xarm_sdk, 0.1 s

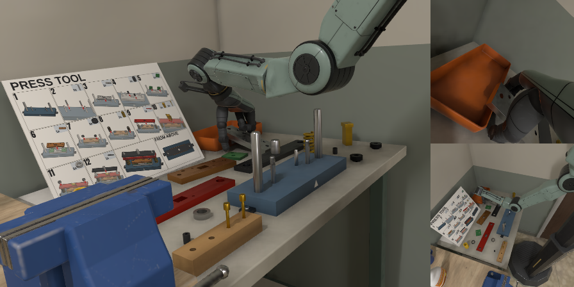R 634 324 22, 0 0 -100, 73 -68 0, 69, tips 19 12 149, 31 100 150, 8 100 150, -13 48 79. Base. Camera -508 382 306, 97 0 -24, -2 -100 -8
arm.set_servo_cartesian([634.4, 324.4, 22.2, 179.8, -0.1, 47.2])
arm.set_gripper_position(505)
arm.move_thumb(19.4, 12.5, 148.7)
arm.move_index(30.7, 100.2, 150.1)
arm.move_middle(8.2, 99.9, 149.6)
arm.move_ring(-13.5, 48.3, 79.3)
base.move(0.0, 0.0, 0.0)

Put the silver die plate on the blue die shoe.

arm.set_servo_cartesian([633.4, 323.0, 22.2, 179.7, -0.6, 47.2])
arm.set_gripper_position(503)
arm.move_thumb(19.4, 13.3, 148.7)
arm.move_index(30.6, 100.6, 150.1)
arm.move_middle(8.2, 99.1, 149.6)
arm.move_ring(-13.5, 48.2, 79.3)
base.move(0.2, 0.0, 0.0)
